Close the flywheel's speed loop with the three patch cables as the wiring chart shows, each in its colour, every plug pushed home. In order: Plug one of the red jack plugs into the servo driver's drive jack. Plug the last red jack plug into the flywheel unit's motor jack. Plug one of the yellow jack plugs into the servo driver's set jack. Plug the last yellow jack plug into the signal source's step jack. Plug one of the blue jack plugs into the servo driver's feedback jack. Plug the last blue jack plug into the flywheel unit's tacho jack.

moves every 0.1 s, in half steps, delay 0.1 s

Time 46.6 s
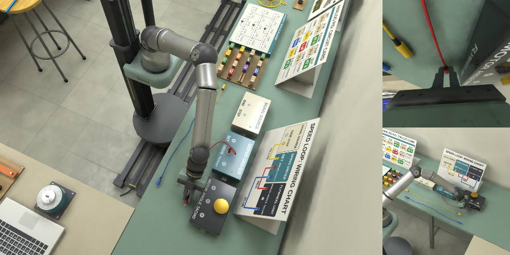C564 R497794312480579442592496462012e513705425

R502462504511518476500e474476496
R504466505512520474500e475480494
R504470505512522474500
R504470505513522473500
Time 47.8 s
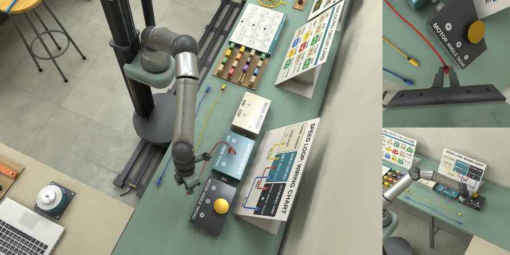C564 R500774317512594468550466420012e495692422

R513480513511522471500
R517488511513522473500
R522496509513522473500
R525500506510522473500
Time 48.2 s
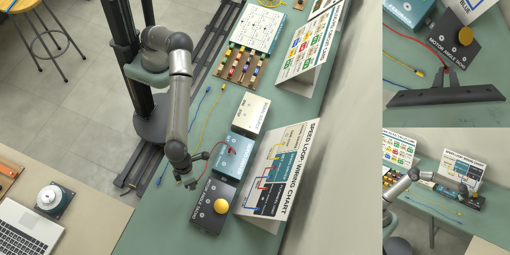C564 R504770320526593473528466410012e491689422

R527504505510520473500
R527508505511520471500
R527508505511522471500
R528504504513522473500e496504495
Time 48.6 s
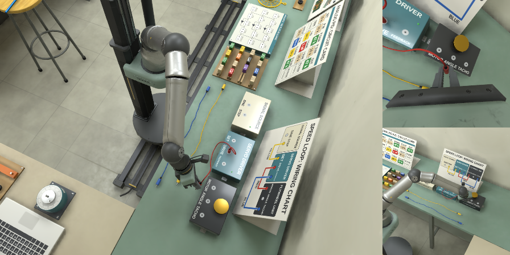C564 R510771321541588475506470405012e487688421

R528506504513522473500
R530506505511522471500
R528504504511522471500
R527504503511522471500
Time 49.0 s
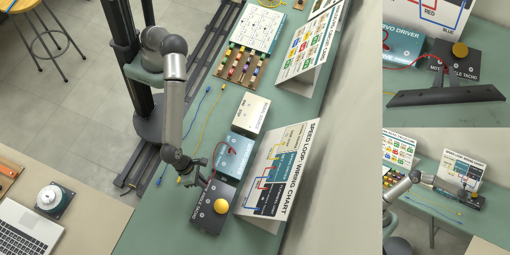C564 R516772322555580474484480403012e486689420

R527506503510522473500
R524508503511520476500
R522514502509518478500
R518520502507514481500
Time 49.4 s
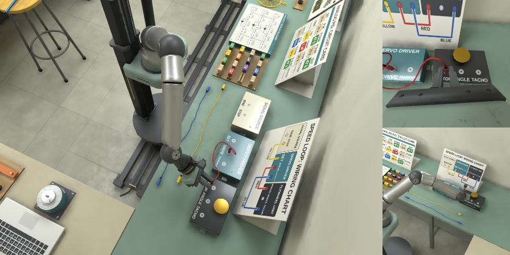C564 R522774323565570471466493406012e484689419

R515520502506510487500
R509516501503506492500
R506510499500502496500
R500506500501502498500
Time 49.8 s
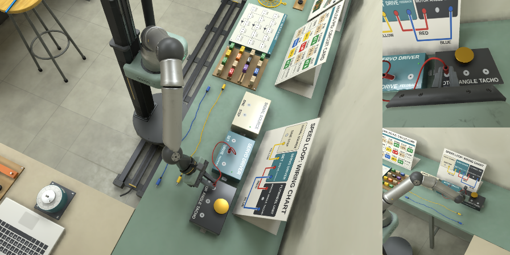C564 R525778323569565469459499409012e483690417

hold
R502500501
hold
hold
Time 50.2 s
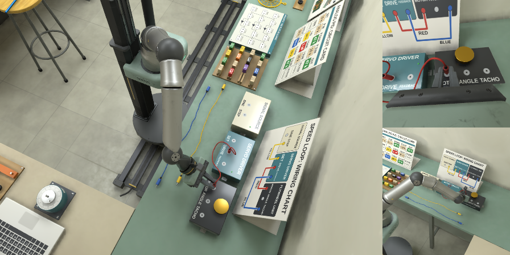C564 R525779323569565468458500409012e482690417

hold
R500504500
R500506500501500498500
R500512500
R500514500501500498500
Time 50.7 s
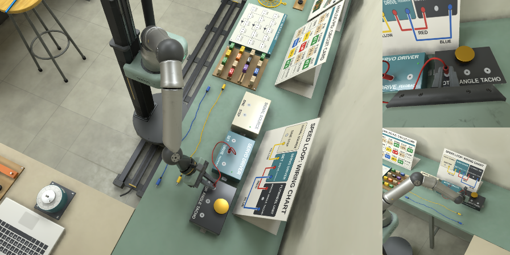C564 R525780323569565469458501409012e482691416

R500516500
R500516500
R500520500
R500520500
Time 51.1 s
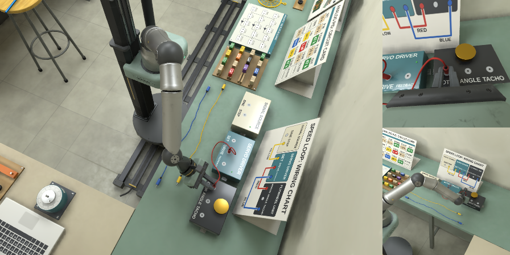C564 R525782323570564469458501409012e482692415

R500520500
R500522500
hold
hold
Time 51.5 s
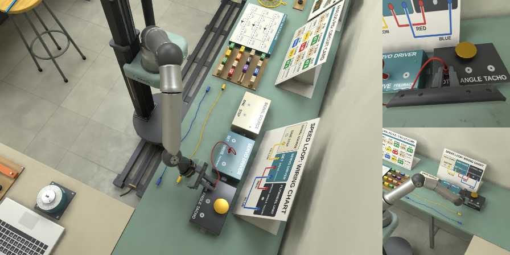C564 R525784323570564468458501409012e482693414

R500506500
R500498500
hold
R500496500
hold
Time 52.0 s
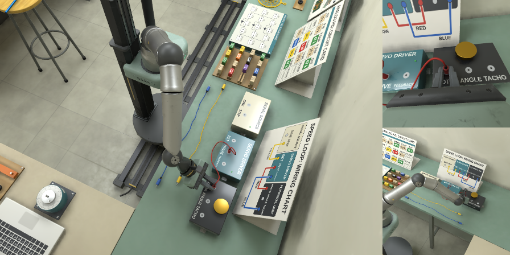C564 R525784323570565469458501409012e482693415

hold
R499496502498500499517
hold
hold
hold
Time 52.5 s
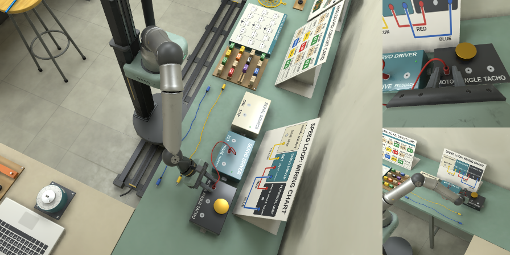C564 R525783323570564468458500409029e482693415

R500502500
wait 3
R494496501
R490490505
R480484509501498503500
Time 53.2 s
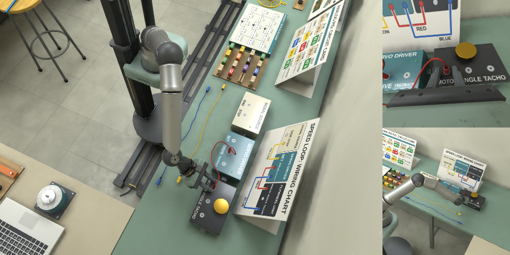C564 R525783323570564469458501409029e482693415

R476480511498494506500
R474480512495490511500
R474484512494488517500
R476488511493484522500
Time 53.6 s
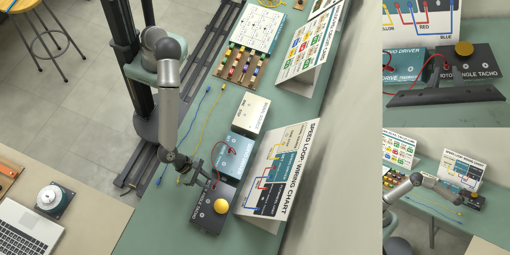C564 R519779325568567470462497407029e480689417

R477492509491480525500
R480492509489478529500
R479492511489478529500e523492517
R477492509489478529500
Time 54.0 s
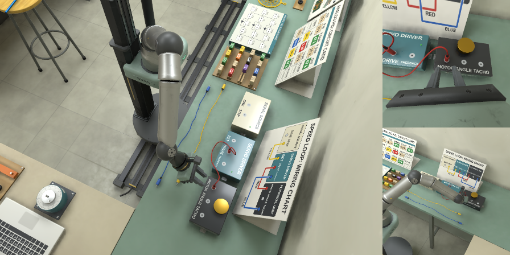C564 R514777328558577474477485404029e482686421

R479494508489478529500
R477492507489480529500
R479492508489480529500
R477492509489478529500
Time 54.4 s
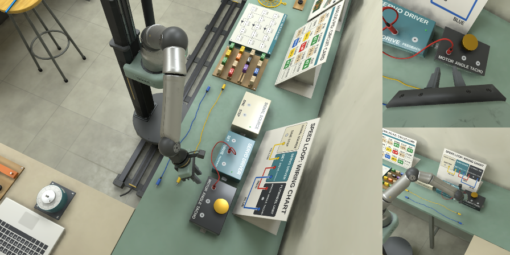C564 R509775329545586476498474404029e487684424

R477494509492478528500
R480496509492480528500
R482496510489480529500
R485500516489478529500
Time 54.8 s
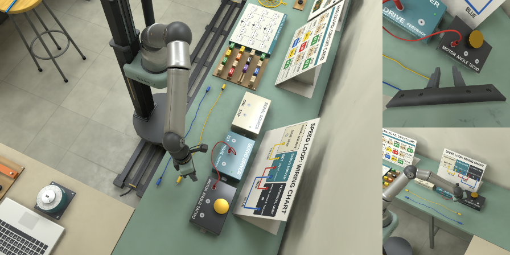C564 R504774331530592475520468407029e490682428

R484502518489478529500
R487504518489480529500
R487504518489480529500
R487504518489478529500
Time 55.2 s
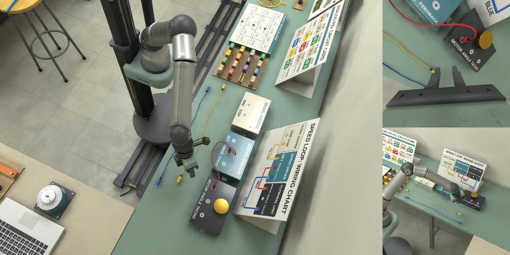C564 R501774335514594470542467415029e494679434

R487504518489478529500
R487504518489480529500
R487504518489480529500
R487502518489480529500
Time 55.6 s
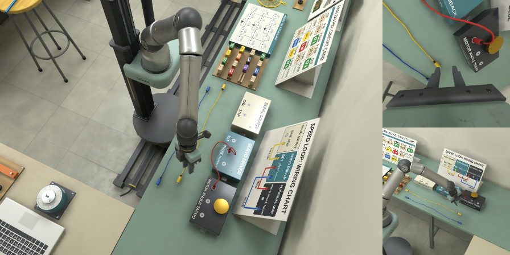C564 R498775339499593463561471426029e499678440

R487502518491478530500e535502531
R488502516491478530500e537506531
R489506514489480529500
R490516512489480529500
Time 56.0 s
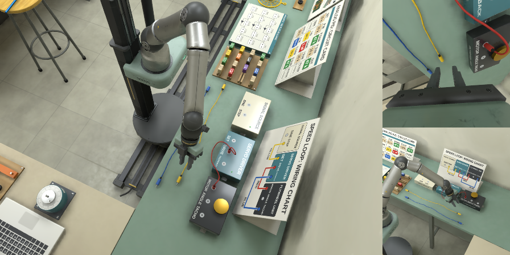C564 R495776343486588455578482440029e505678447

R492526509490480527500
R494532506489482524500
R496536502492484521500
R498530499495488516500
